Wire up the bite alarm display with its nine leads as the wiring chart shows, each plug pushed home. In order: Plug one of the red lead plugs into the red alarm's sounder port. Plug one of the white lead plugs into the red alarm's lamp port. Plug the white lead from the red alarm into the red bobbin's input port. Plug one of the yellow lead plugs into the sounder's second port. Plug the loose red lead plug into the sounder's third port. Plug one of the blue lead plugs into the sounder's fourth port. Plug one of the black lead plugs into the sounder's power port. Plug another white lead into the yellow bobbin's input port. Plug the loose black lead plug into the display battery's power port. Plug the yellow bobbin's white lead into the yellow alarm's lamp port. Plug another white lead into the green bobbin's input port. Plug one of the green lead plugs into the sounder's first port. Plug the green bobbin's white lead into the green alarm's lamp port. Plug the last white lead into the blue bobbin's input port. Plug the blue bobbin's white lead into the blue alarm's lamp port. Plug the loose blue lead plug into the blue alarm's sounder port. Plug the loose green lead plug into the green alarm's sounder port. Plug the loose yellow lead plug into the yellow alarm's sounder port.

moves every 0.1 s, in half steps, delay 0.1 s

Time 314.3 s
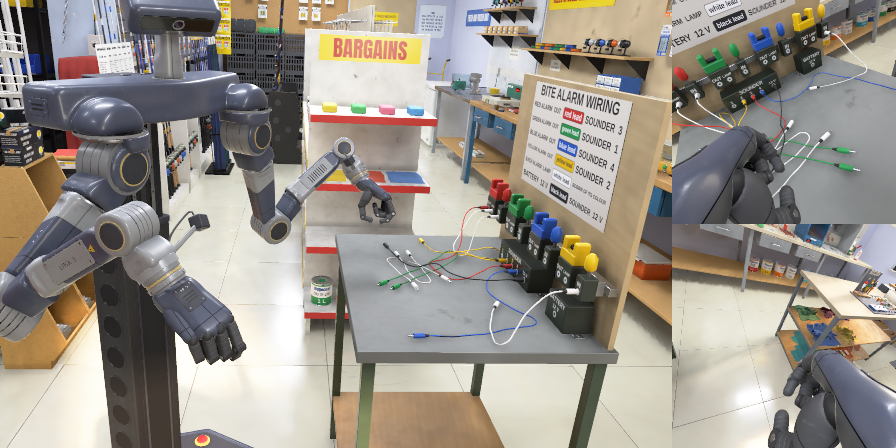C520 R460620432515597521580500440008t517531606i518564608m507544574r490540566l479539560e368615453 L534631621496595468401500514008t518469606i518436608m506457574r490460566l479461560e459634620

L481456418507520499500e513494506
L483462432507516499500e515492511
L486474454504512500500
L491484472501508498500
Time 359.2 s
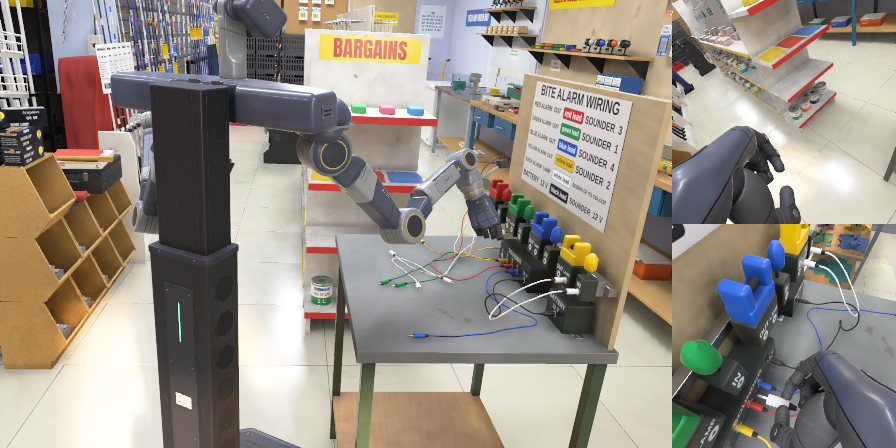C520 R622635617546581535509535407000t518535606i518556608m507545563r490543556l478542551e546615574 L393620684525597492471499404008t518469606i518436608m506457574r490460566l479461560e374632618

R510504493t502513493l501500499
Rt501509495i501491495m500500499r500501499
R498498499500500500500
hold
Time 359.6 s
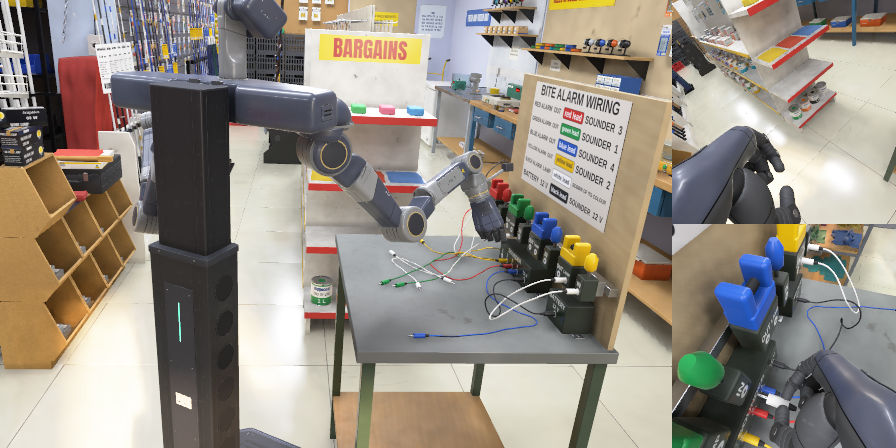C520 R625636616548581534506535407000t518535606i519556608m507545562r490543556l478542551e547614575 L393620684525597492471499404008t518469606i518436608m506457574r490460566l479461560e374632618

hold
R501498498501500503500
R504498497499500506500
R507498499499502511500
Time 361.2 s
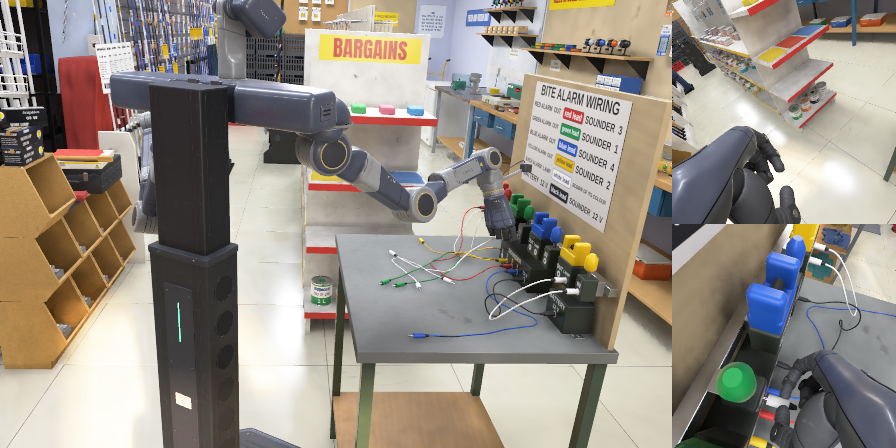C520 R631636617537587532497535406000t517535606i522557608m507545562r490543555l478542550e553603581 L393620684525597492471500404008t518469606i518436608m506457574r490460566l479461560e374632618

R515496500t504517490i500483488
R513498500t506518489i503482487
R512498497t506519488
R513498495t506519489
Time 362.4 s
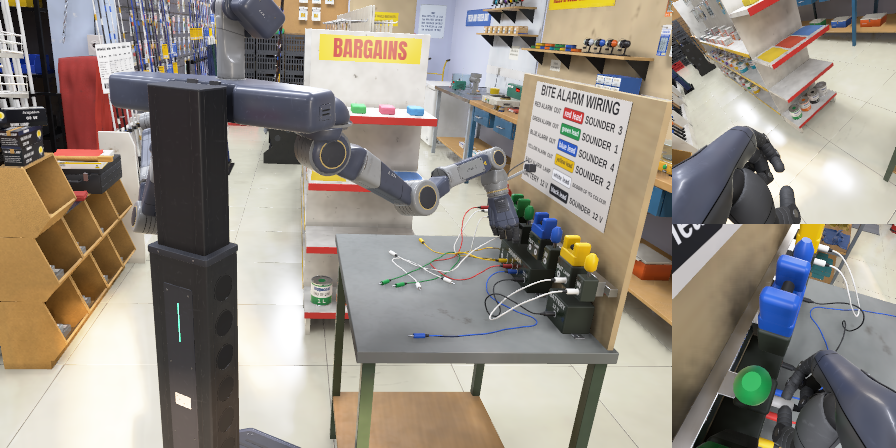C520 R634636617537587531497535406000t516536605i518557608m507545563r490543555l478542550e555599582 L392621684525597492471500404008t518469606i518436608m506457574r490460566l479461560e374632618

R518496495t504518489
hold
R515498496
R506498496
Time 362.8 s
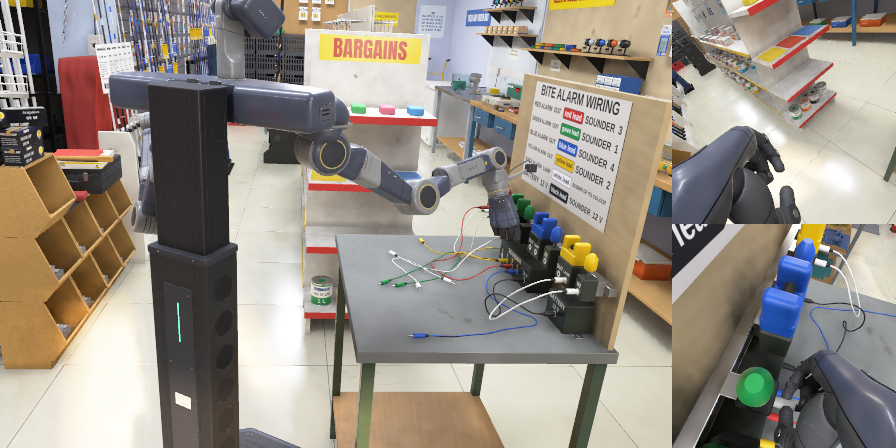C520 R634636617537587531497535406000t514536605i518557608m507545563r490543555l478542550e555598582 L392621684525597492471499404008t518469606i518436608m506457574r490460566l479461560e374632618

R497498496
R495498497
R497498496
hold
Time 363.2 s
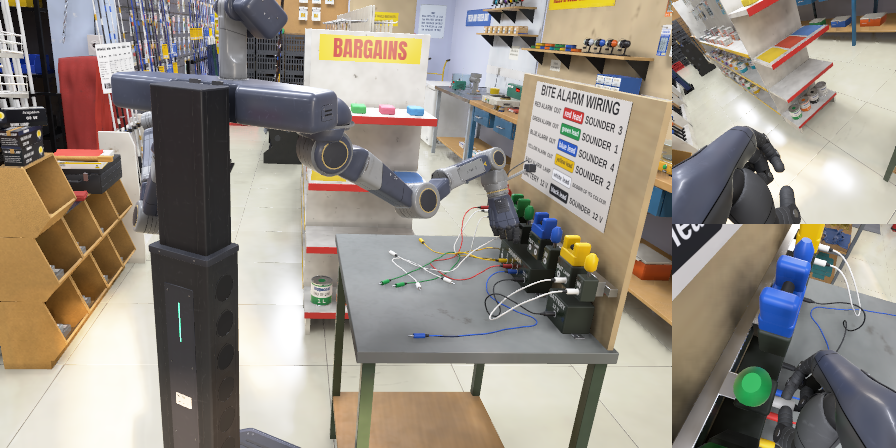C520 R634636617538587531497535406000t515536605i518557608m507545563r490543555l478542550e554600582 L393620684524597492471499404008t518469606i518436608m506457574r490460566l479461560e374632618

hold
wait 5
Rt502510495i502490494
R499496497t499500500i500499500
Rt500498500i500501500
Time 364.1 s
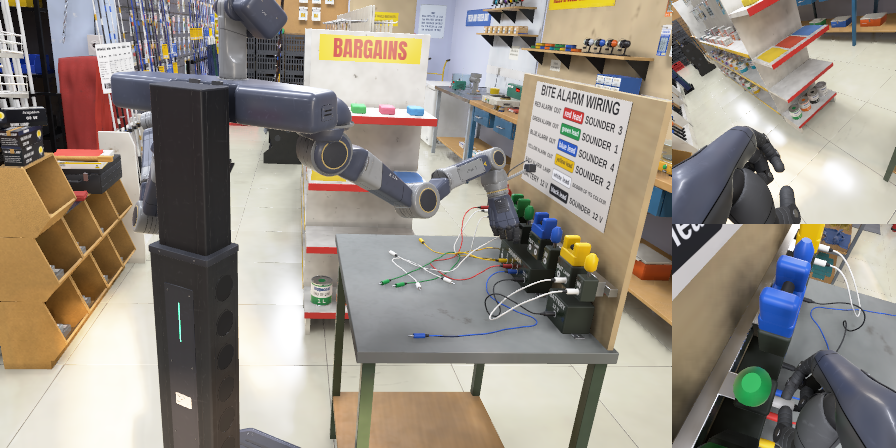C520 R634636617538587531497535406000t515536606i518557608m507545563r490543555l478542550e554600582 L393620684525597492471499404008t518469606i518436608m506457574r490460566l479461560e374632618

Rt500497500i499503500
Rt501496500i500504500
Rt501495501i499506499m500499503r500499502l500499501
R496496498t502498500m500499507r500496504l501498505
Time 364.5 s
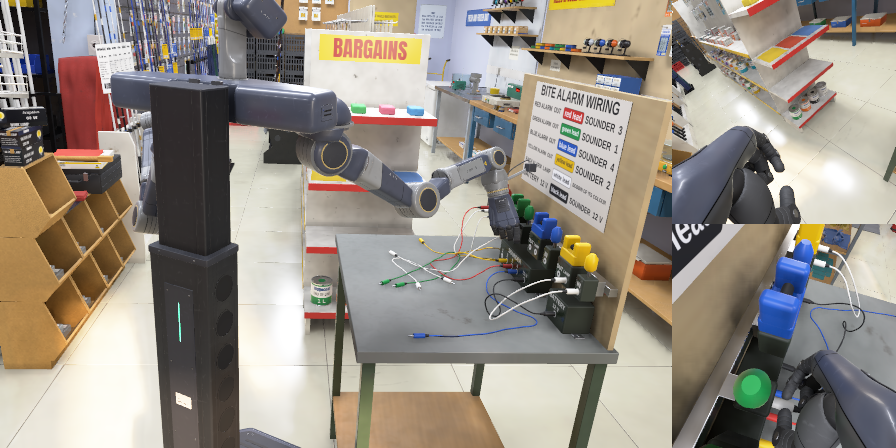C520 R634636617538587531497535406004t515533606i518559609m507545563r490543555l478542550e554600582 L393620684525597492471499404008t518469606i518436608m506457574r490460566l479461560e374632618

R492490498t502499500m500498507r500499505l500498504
R484482497m500499507r500499503l500498506
R476474495500498500500m500500505r500501504l500499504e500508491
R467468496500494500500r500500504l501499504e498514486
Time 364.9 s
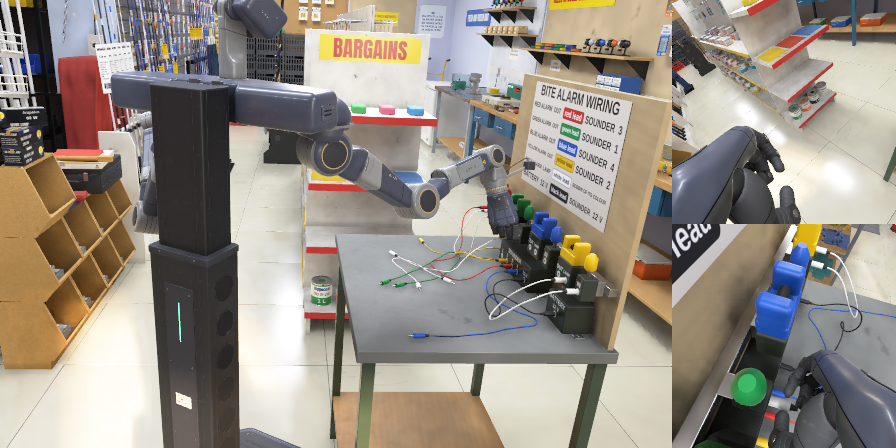C520 R632634617538587531497535406008t517530606i518564608m507543571r490541560l478540555e554601581 L393620684524597492471499404008t518469606i518436608m506457574r490460566l479461560e374632618

R458468496497488501500i500499500l501500502
R453474496495482502500r500500502
R455480497495474502500r500500502l500500501
R458488496495468502500
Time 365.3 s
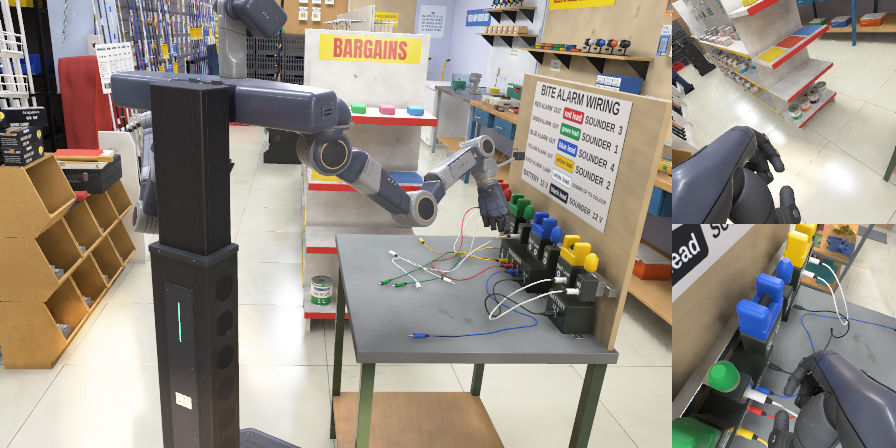C520 R624627617535588533505533406008t517530606i518564608m507543574r490541564l479539559e552605578 L393620684525597492471499404008t518469606i518436608m506457574r490460566l479461560e374632618

R460494495493466501500r500499501
R460496495493466501500
R461496497494464499500
R462494496494464499500
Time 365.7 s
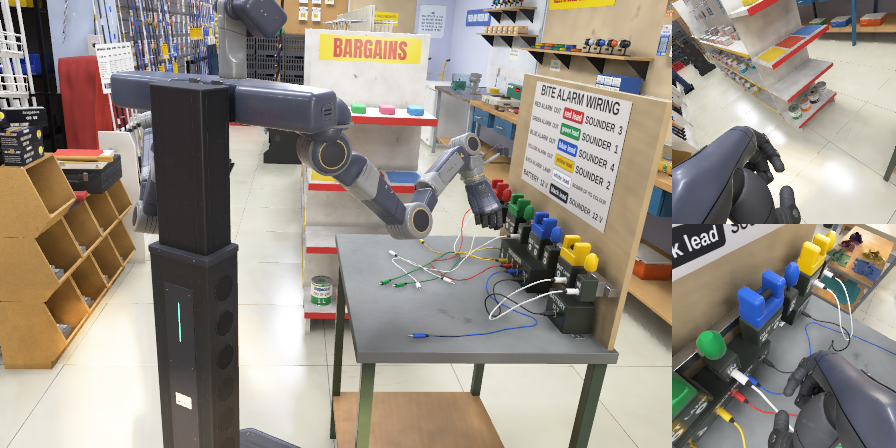C520 R614626616525590536529529409008t517530606i518564608m507543574r490540566l478539560e549612573 L393620684525597492471499404008t518469606i518436608m506457574r490460566l479461560e374632618

R460494495494464499500
R460494495494466499500e492518474
R461496497494466499500
R462496496494464499500
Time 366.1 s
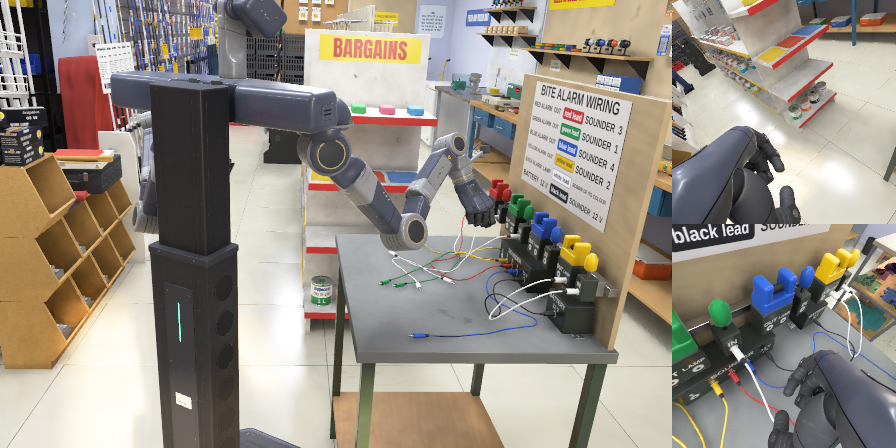C520 R605625616516591537553524419008t517530606i518564608m507544574r490540566l479539560e546617567 L393620684525597492471499404008t518469606i518436608m506457574r490460566l479461560e374632618

R461494497495464497500
R461494497495466497500
R461494497493466497500
R462494496494464495500
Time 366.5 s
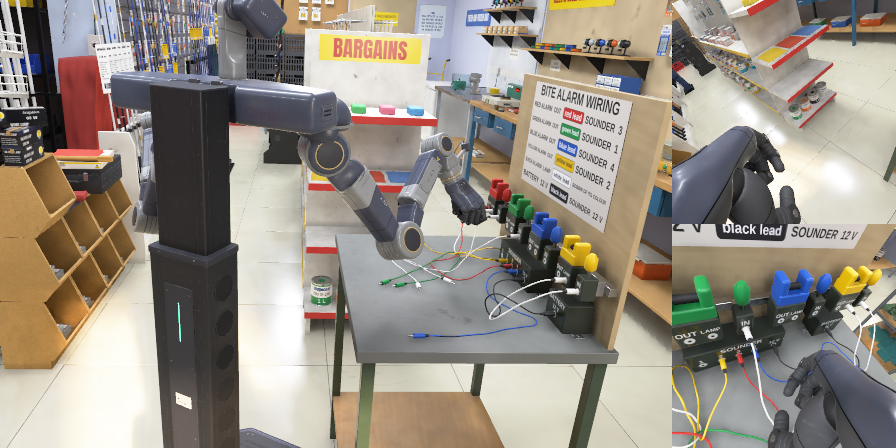C520 R597624615507593536574519435008t517530606i518564608m507544574r490540566l479539560e543621562 L393620684524597492471499404008t518469606i518436608m506457574r490460566l479461560e374632618

R461496497495464496500
R461496497495466496500e487512476
R462494496495466496500
R461494497495464496500
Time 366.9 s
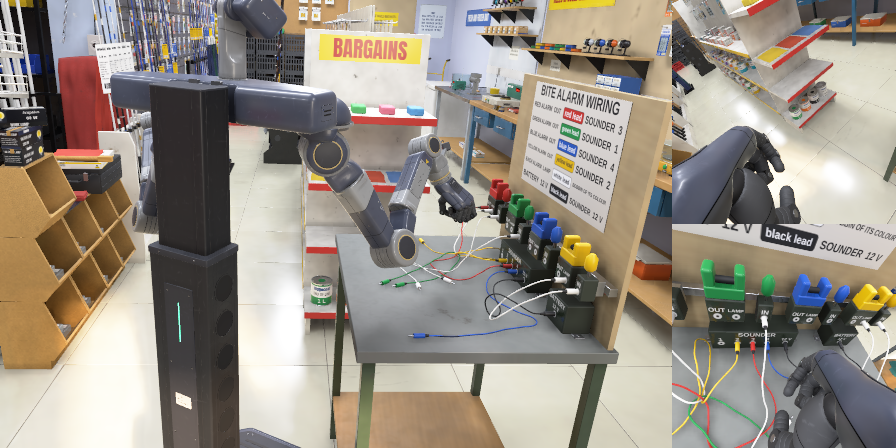C520 R588623615502594533589514457008t517530606i518563608m507544574r490540566l478539560e540624557 L393620684525597492471499404008t518469606i518436608m506457574r490460566l479461560e374632618

R461496497495464496500
R461496497498466495500
R461494497498466495500
R461494497498464495500
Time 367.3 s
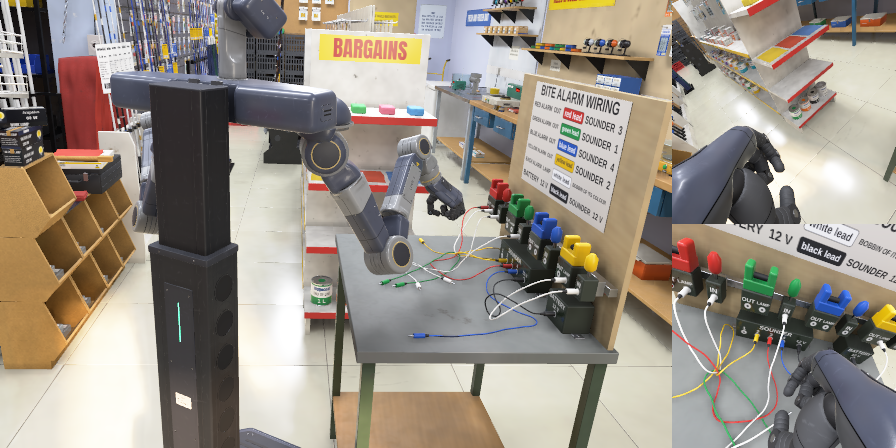C520 R579622614497595530598509482008t517530606i518563608m507544574r490540566l479539560e536627553 L393620684525597492471499404008t518469606i518436608m506457574r490460566l479461560e374632618

R461494497498464495500
R460496497499466493500e482510481
R461496497499466493500e482508481
R466496497498470495500
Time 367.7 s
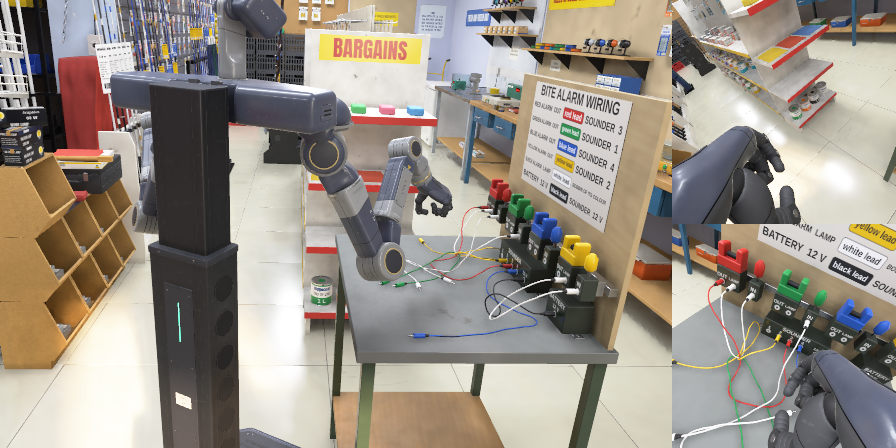C520 R571621614494596527600504509008t517530606i518563608m507544574r490540566l479539560e531630549 L393620684525597492471499404008t518469606i518436608m506457574r490460566l479461560e374632618

R472496498500474496500
R479498497501482498500
R486498496501488498500
R495498497
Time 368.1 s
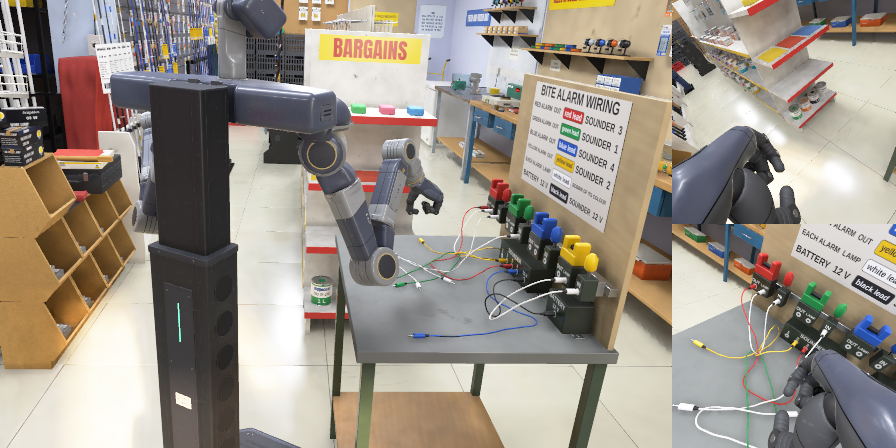C520 R564620614492597525596500528008t517530606i518563608m507544574r490540566l479539560e527632547 L393620684525597492471499404008t518469606i518436608m506457574r490460566l479461560e374632618

R498498499
hold
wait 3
B500500499
B500501494
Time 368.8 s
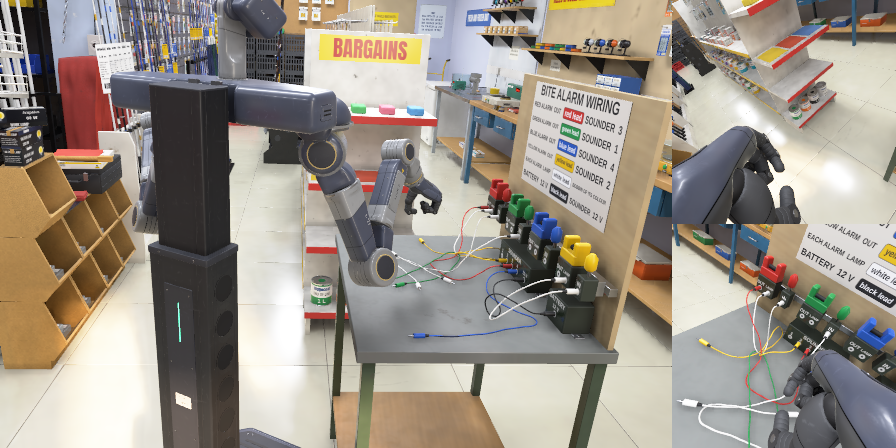C520 R563620614492597525595500531008t517530606i518563608m507544574r490540566l479539560e527632547 L393620684525597492471499404008t518469606i518436608m506457574r490460566l479461560e374632618

B501503487
B501504480
B502505473
B502506467
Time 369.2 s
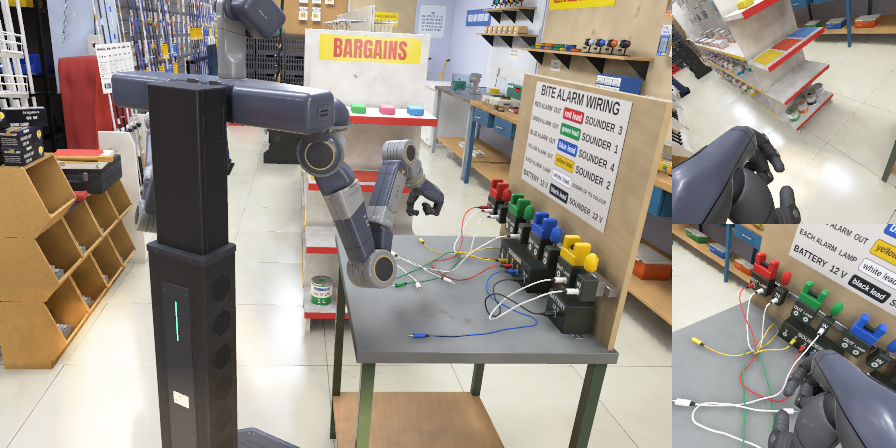C520 R565620610493597525596500527008t517530606i518563608m507544574r490540566l479539560e526632544 L397620686524597491467500405008t518469606i518436608m506457574r490460566l479461560e376632621

B502507461
B503508455
B503509449
B503510443
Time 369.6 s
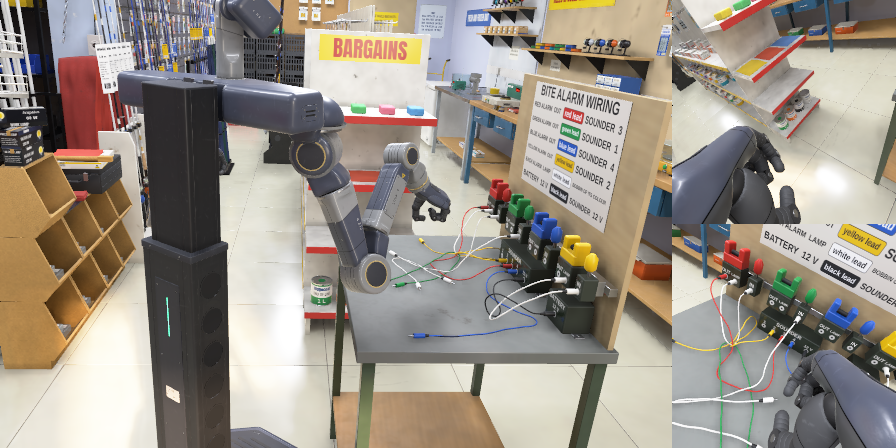C520 R568620597496597526599500515008t517530606i518563608m507544574r490540566l479539560e521632537 L410620693523597488456499410008t518469606i518436608m506457574r490460566l479461560e381632631

B504510439
B505511435
B505512430
B505513427
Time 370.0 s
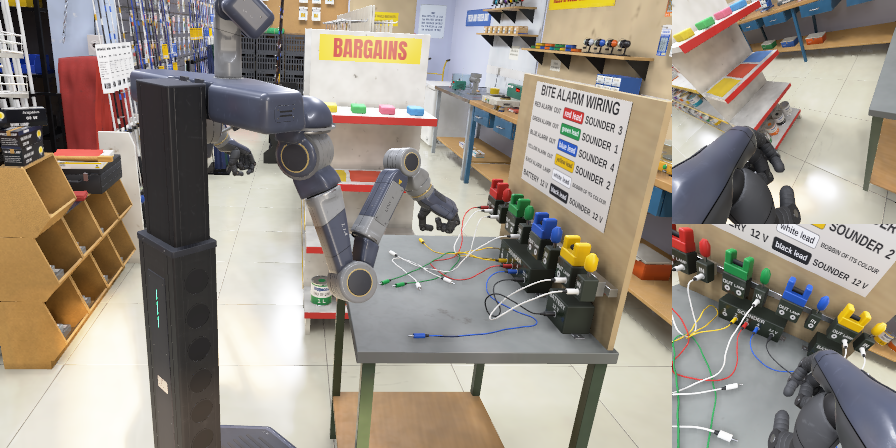C520 R569620576501597526600500497008t517530606i518563608m507544574r490540566l479539560e512632525 L432620699520597484440499420008t518469606i518436608m506457574r490460566l479461560e393632644

B505513424
B505514422
B505514420
B505514418
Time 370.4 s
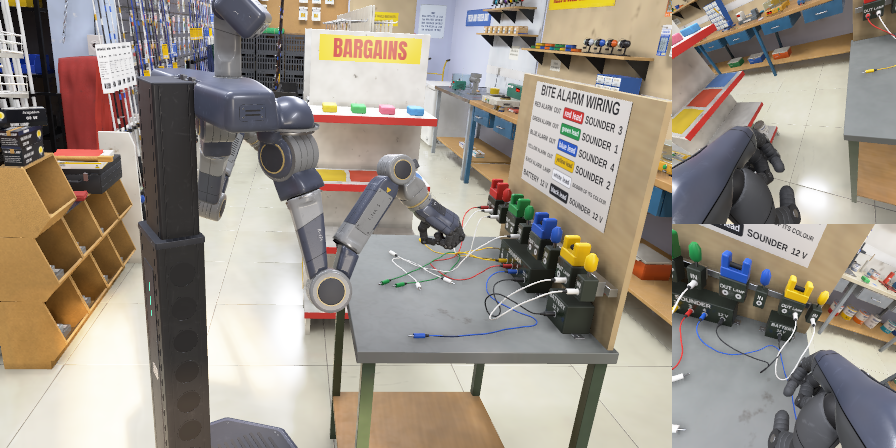C520 R566620550507597525596500473008t517530606i518563608m507544574r490540566l479539560e499632514 L461620702516597480423499436008t518469606i518436608m506457574r490460566l479461560e410632657

B505514417
B505515418
B506515419
B506514419
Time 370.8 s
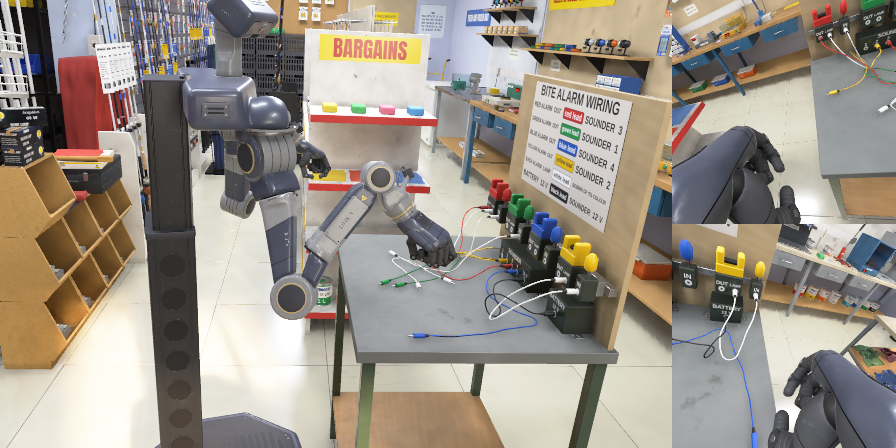C520 R555620523513597522587500450008t517530606i518563608m507544574r490540566l479539560e481632506 L492620697510597476409499457008t518469606i518436608m506457574r490460566l479461560e431632667

B505513420
B505513423
B505513426
B505513429
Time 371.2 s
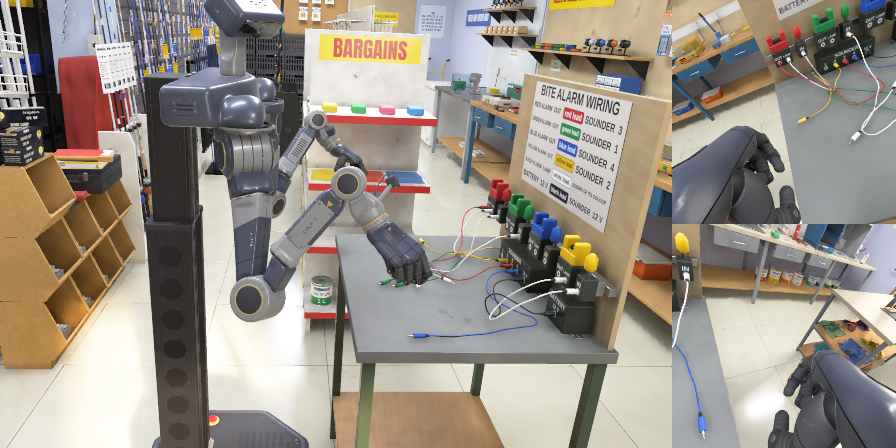C520 R539620501518597519572500430008t517530606i518563608m507544574r490540566l479539560e462632502 L521620685504597475402499481008t518469606i518436608m506457574r490460566l479461560e454632670

B504512433
B504511437
B504510441
B503509446
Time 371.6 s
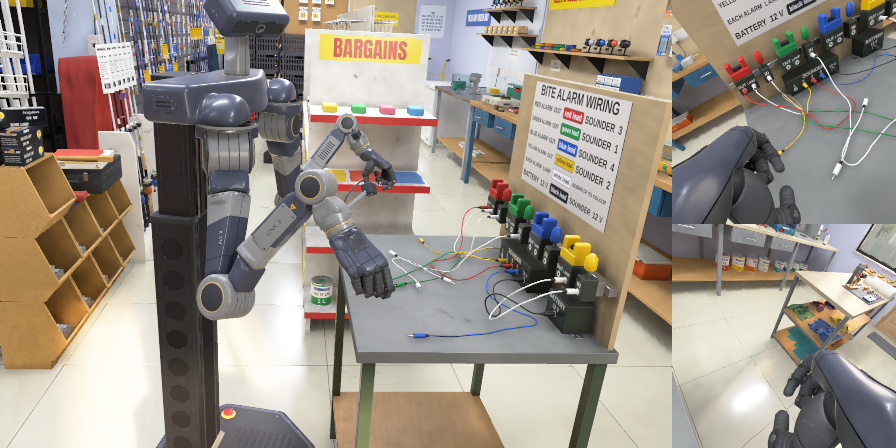C520 R521620486522597514555500417008t517530606i518563608m507544574r490540566l479539560e446632503 L542621669499597474400499502008t518469606i518436608m506457574r490460566l479461560e473632669

B503508452
B503508458
B502507464
B501505471
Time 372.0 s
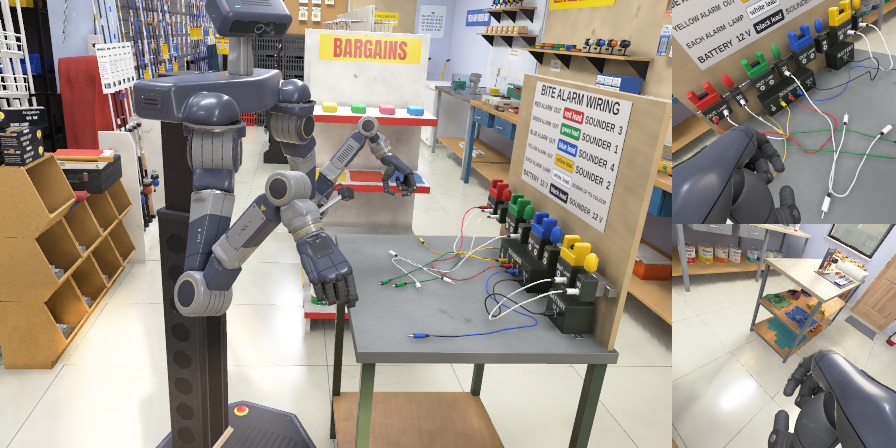C520 R506620477524597511542500409008t517530606i518563608m507544574r490540566l479539560e435632505 L554620655495597475401499517008t518469606i518436608m506457574r490460566l479461560e487632666

B501504477
B501503483
B501502490
hold
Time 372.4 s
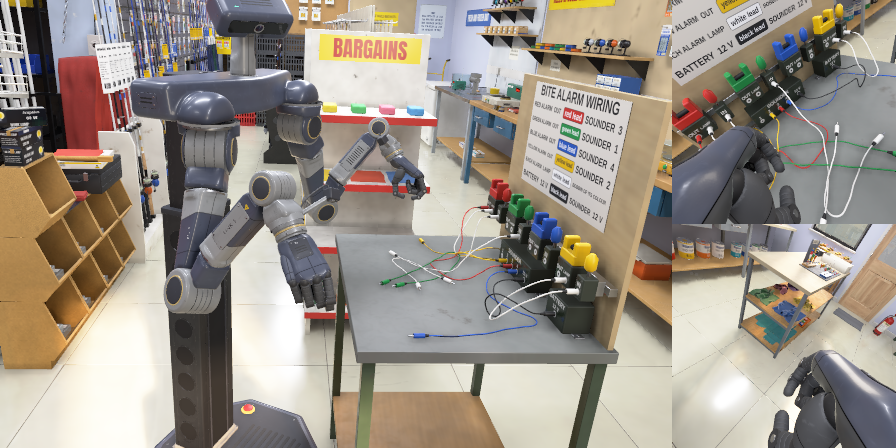C520 R498620474524597509535500406008t517530606i518563608m507544574r490540566l479539560e430632507 L560620648493597475403499525008t518469606i518436608m506457574r490460566l479461560e493632663

hold
hold
hold
L496506494498504499500
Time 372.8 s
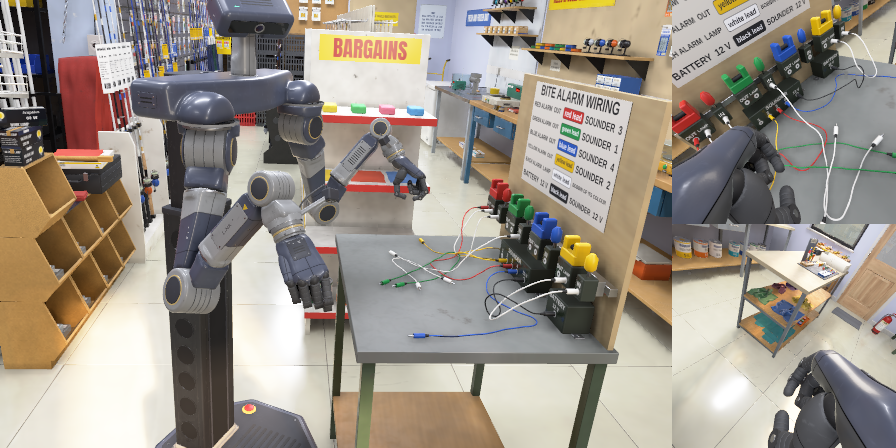C520 R498620474524597509535500406008t517530606i518563608m507544574r490540566l479539560e429632507 L560620647493597475403499525008t518469606i518436608m506457574r490460566l479461560e494632663

L494516484497508501500
L491528472495512502500
L488538459492518503500
L484548449489524504500
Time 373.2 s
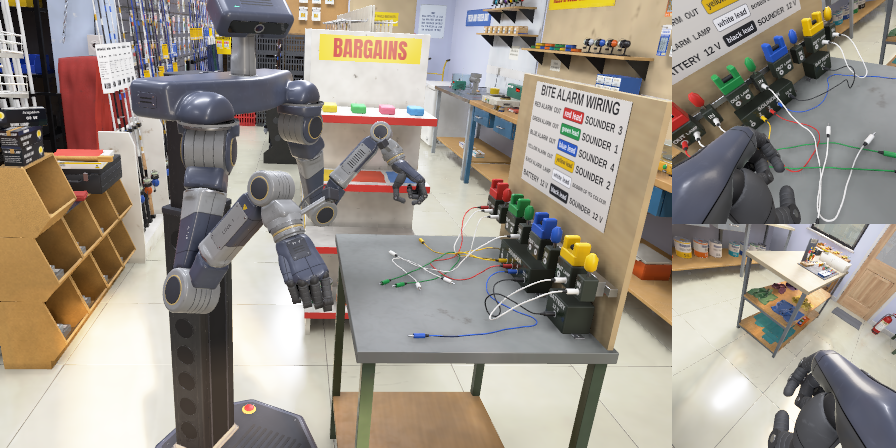C520 R498620474524597509535500406008t517530606i518563608m507544574r490540566l479539560e429632507 L559624644491596473405499531008t518469606i518436608m506457574r490460566l479461560e492634660

L481554441489528504500
L483558437489528504500
L482558439489528506500
L482558439489528506500
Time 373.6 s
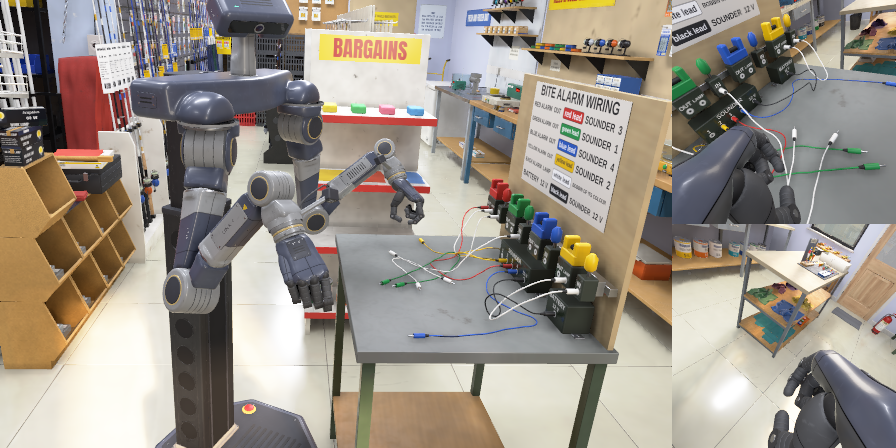C520 R498620474524597509535500406008t517530606i518563608m507544574r490540566l479539560e429632507 L556636630482593469413499549008t518469606i518436608m506457574r490460566l479461560e486637651

L482558439490528507500
L480554433490526507500
L480546433492524507500
L480534438493520506500
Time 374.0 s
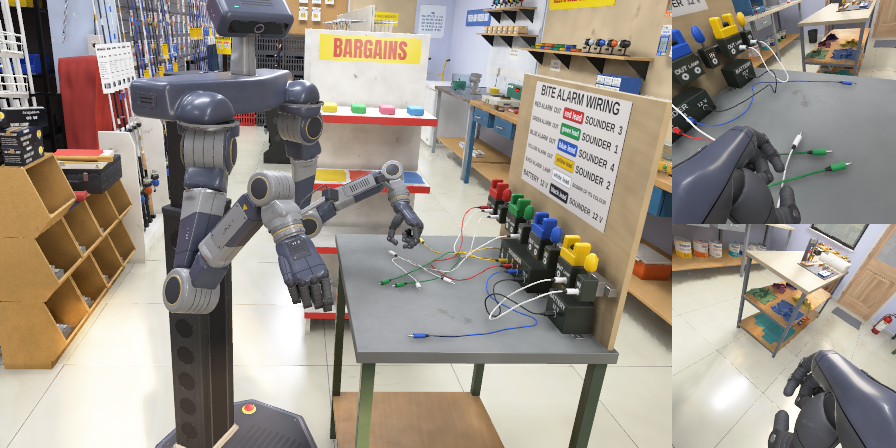C520 R498620474524597509535500406008t517530606i518563608m507544574r490540566l479539560e429632507 L552649616470589466425500567008t518469606i518436608m506457574r490460566l479461560e482639645

L484524444495514502500
L488514459497508501500
L490508473499504502500
L494502489
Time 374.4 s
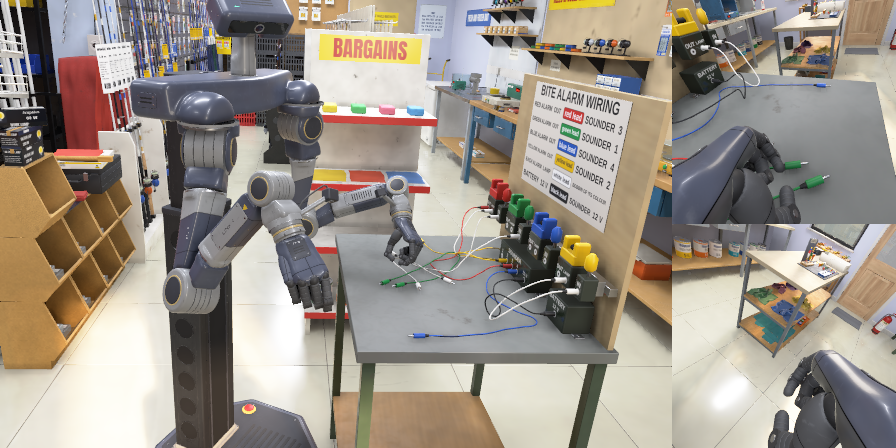C520 R498620474524597509535500406008t517530606i518563608m507544574r490540566l479539560e429632507 L548655604463587467434500575008t518469606i518436608m506457574r490460566l479461560e481639643

hold
L499498502
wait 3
L499500502
L501500503
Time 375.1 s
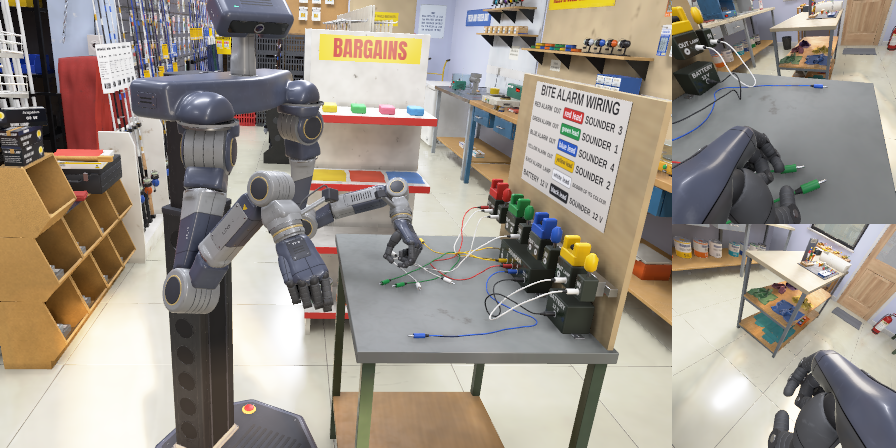C520 R498620474524597509535500406008t517530606i518563608m507544574r490540566l479539560e429632507 L548655602462587467434500575008t518469606i518436608m506457574r490460566l479461560e480639642

hold
hold
hold
L486506491502500496500
L472514480506498492500
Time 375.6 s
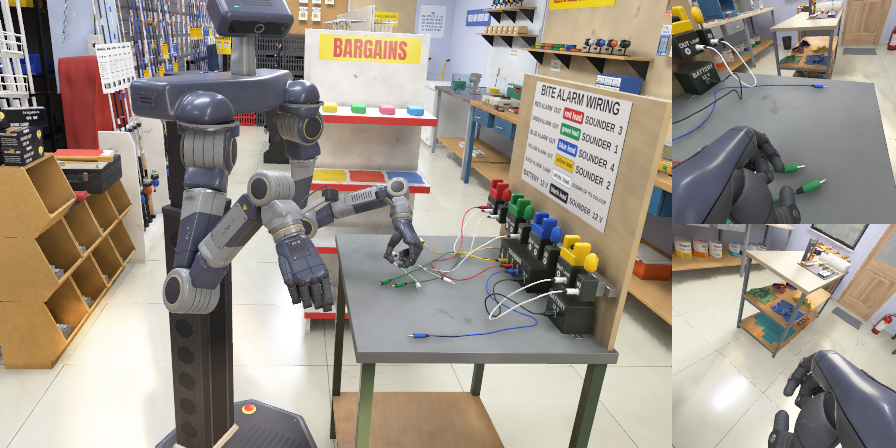C520 R498620474524597509535500406008t517530606i518563608m507544574r490540566l479539560e429632507 L548655602462587467434500575008t518469606i518436608m506457574r490460566l479461560e481639643

L463522471510496489500
L462528469510496487500
L473532478
L490532493504500497500
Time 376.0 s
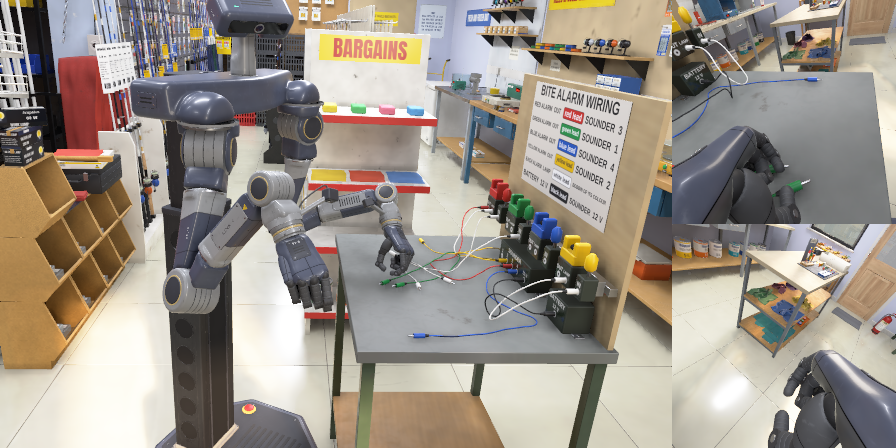C520 R498620474524597509535500406008t517530606i518563608m507544574r490540566l479539560e429632507 L541660597470591472432500574008t518469606i518436608m506457574r490460566l479461560e469639632

L504528506
L511520514
L515508516496500505500
L515504516492500507500
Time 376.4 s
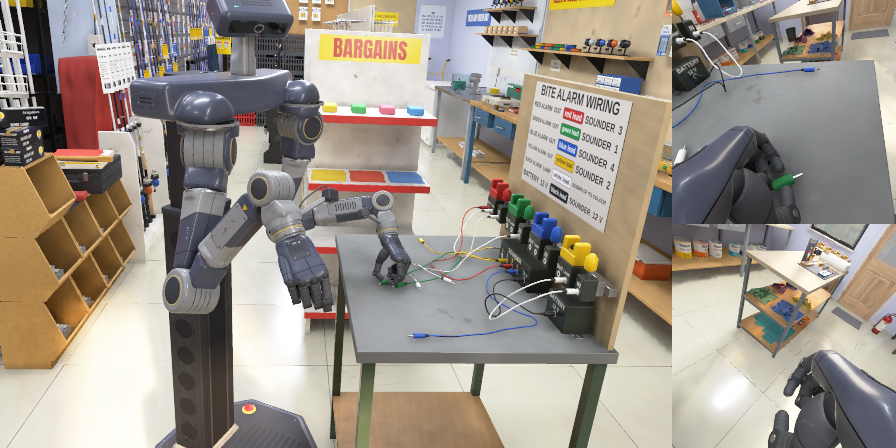C520 R498620474524597509535500406008t517530606i518563608m507544574r490540566l479539560e429632507 L541666596471592473433500574008t518469606i518437608m506457574r490460566l479461560e467639630

L510504511490500511500
L504504506490498513500
L502504505
L500504504498500504500
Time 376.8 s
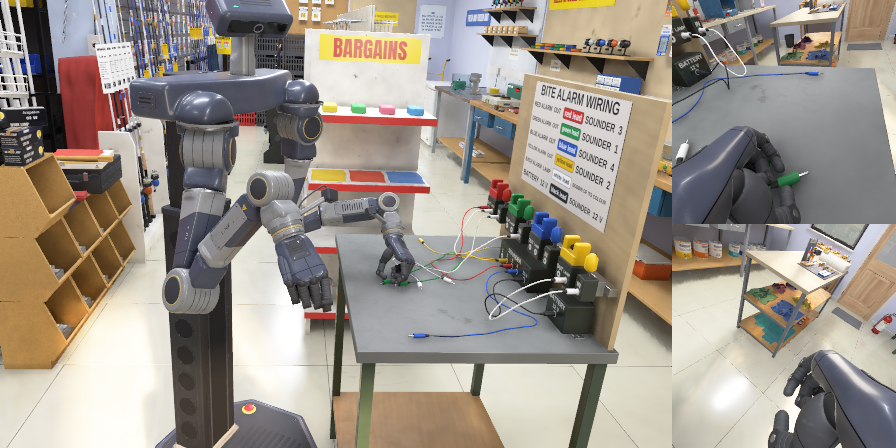C520 R498620473525597509535500406008t517530606i518563608m507544574r490540566l479539560e429632507 L543666598466588468433501574008t518469606i518437607m506457574r490460566l479461560e471639634

hold
hold
L501506503501500503500
L502508501501502503500i499499501
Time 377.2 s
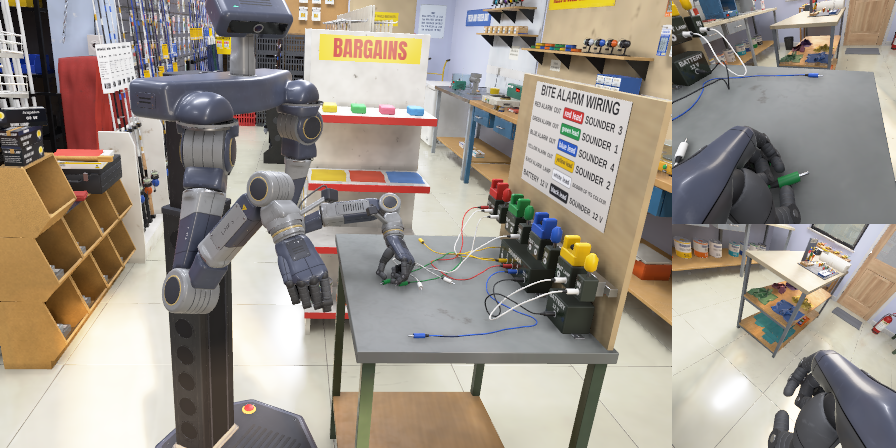C520 R498620473524597509535500406008t517530606i518563608m507544574r490540566l479539560e429632507 L543666598464587466433501574008t518469606i518437608m506457574r490460566l479461560e472639634

hold
L501508503t500496500i500503501
Lt500495500i500505500
hold
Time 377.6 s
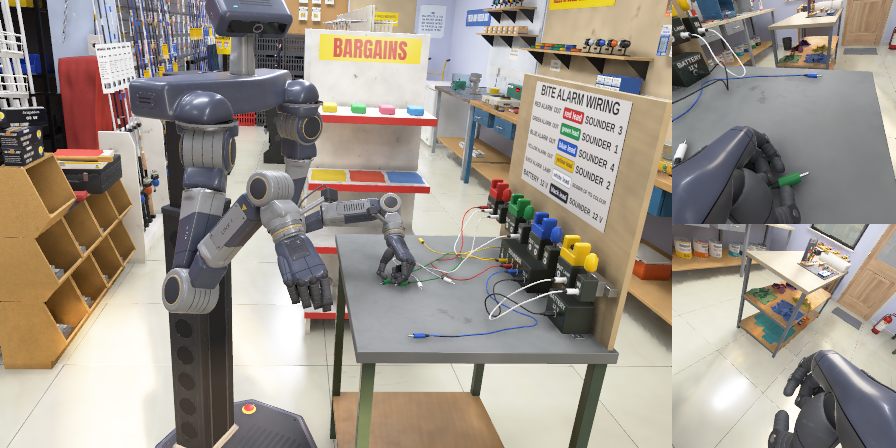C520 R498620474525597509535500406008t517530606i518563608m507544574r490540566l479539560e429632507 L543666598464587466434502575007t518469606i518438608m506457574r490460566l479461560e472639635

Li501505500
Li501505500
Lt500499500i501505500
Lt500502499i500501499
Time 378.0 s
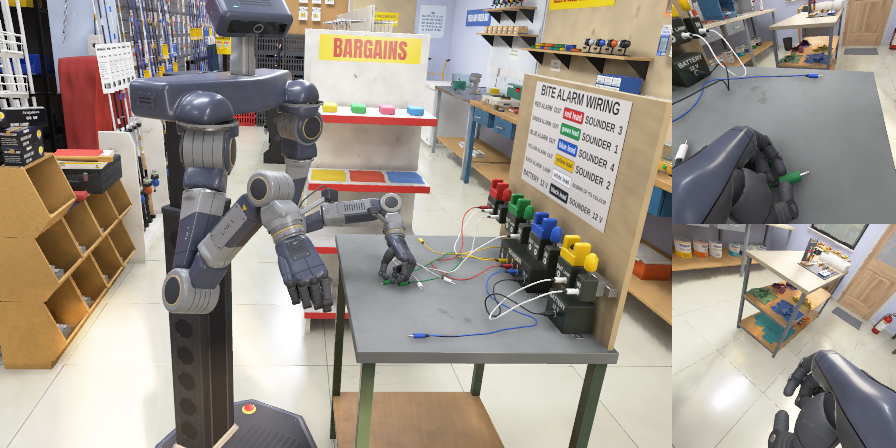C520 R498620473524597509535500406008t517530606i518563608m507544574r490540566l479539560e429632507 L544666598464587466434502575000t518465607i519442608m506457574r490460566l479461560e473639635

Lt500499498i500502498m500500499r500500499l500500499
Lt500497498m500500497r500500497l501500497
Li500502499
L497506501t501496498i500503499m500500497r500500497
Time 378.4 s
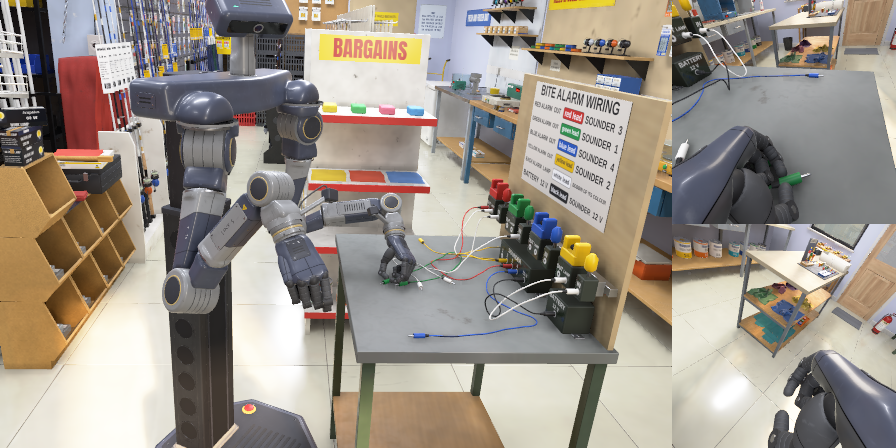C520 R498620474524597509535500406008t517530606i518563608m507544574r490540566l479539560e429632507 L544666598464587466434502575001t518466606i519444607m506457573r490460565l479461559e473639635

L497500501m500500497r500500497l500500498
L497494501m500500497l500500498
L497484501t500496498m500500497r500500497l500500498
L497474501t500497499i500502499m500500497l500499498
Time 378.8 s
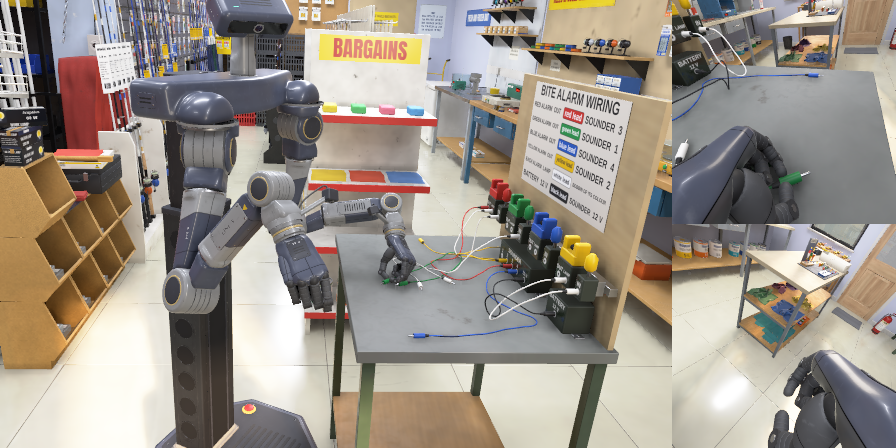C520 R498620474524597509535500406008t517530606i518563608m507544574r490540566l479539560e429632507 L544666598463587467433501575001t518466606i519443608m506457569r490460561l479460556e473639635

L497468501t500498499m500499498r500499498
L497468501
L497478501m500500501r500499500
Ll500500501
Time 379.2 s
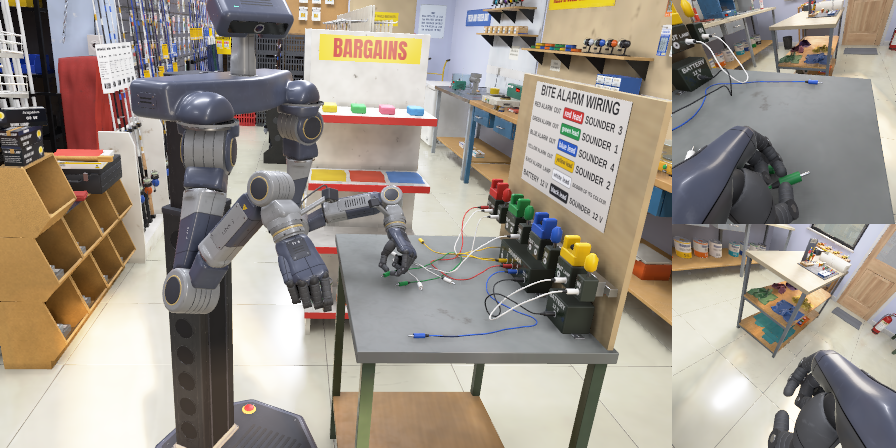C520 R498620474524597509535500406008t517530606i518563608m507544574r490540566l479539560e429632507 L544659598463587467433500575001t518466606i519443608m506456567r490459559l478459554e474639637

hold
hold
L508494506500496500500t500495498i501504498r500500501
L518488513502492501500t500492496i501507496m500499499r500499500l501500499
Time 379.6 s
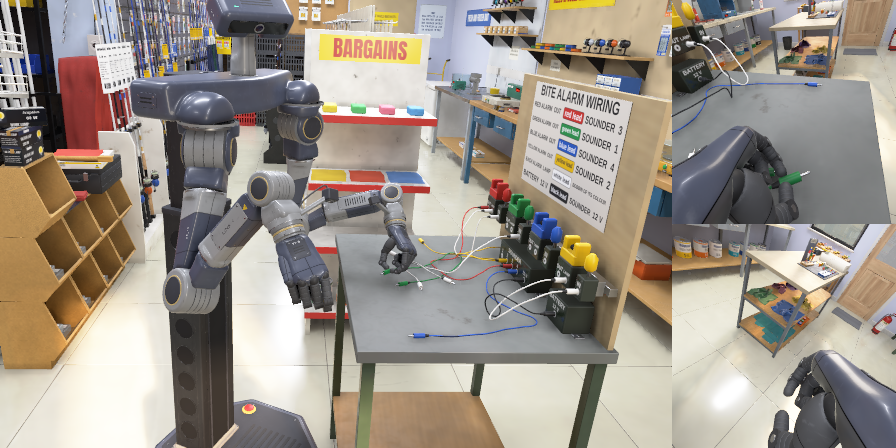C520 R498620474524597509535500406008t517530606i518563608m507544574r490540566l479539560e429632507 L543659598463587467434500575001t518466606i519443608m506456568r490459560l478459555e475639637

L531482519501484503500t501491496i502508496m500499498r499499498l501500498
L539476525501476503500t501490495i502509495m500500497l500499498
L544472529504470502500m500500497r500499497l500499498e521498525
L546472530504466502500r500499498l500499498
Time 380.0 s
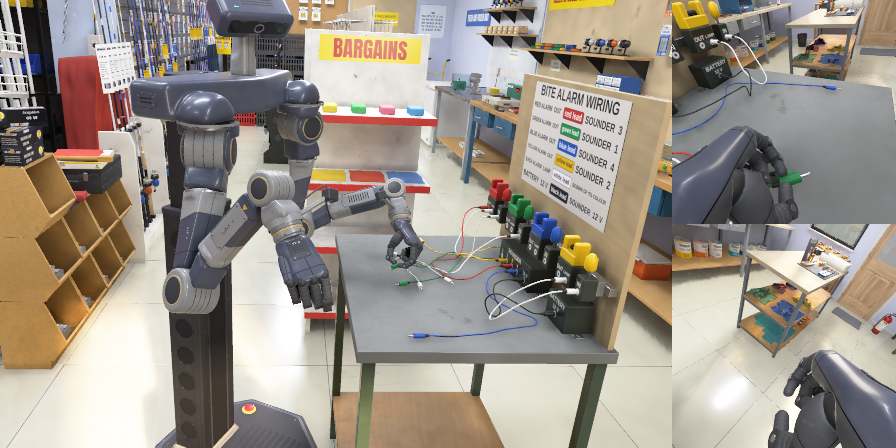C520 R498620474524597509535500406008t517530606i518563608m507544574r490540566l479539560e429632507 L549655601465586464427499568001t518465606i519443608m506456566r490458559l479459553e479639641

L542478528501464503500m500499498r500499498
L537482524501464503500
L534482522503464504500
L533482524502464505500
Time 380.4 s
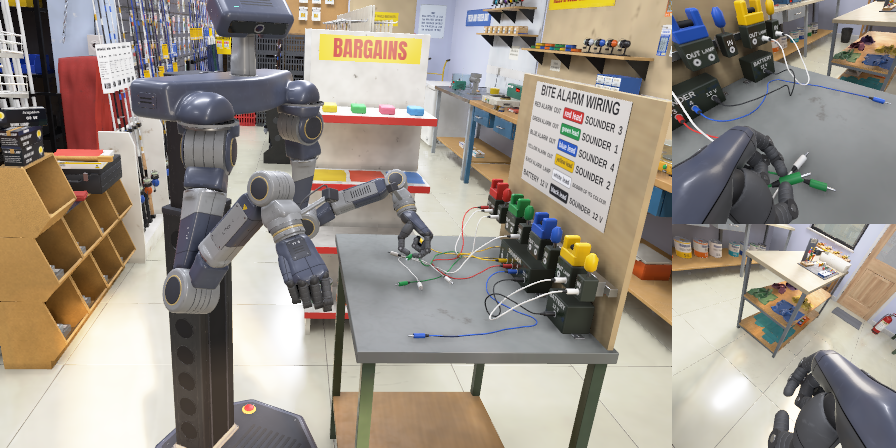C520 R498620474524597509535500406008t517530606i518563608m507544574r490540566l479539560e429632507 L559650607473586458412496547001t518465606i520443608m506455563r490457556l478458551e482639644

L533482524500464504500
L534484522501466503500
L536484523501466503500
L533482524500464504500
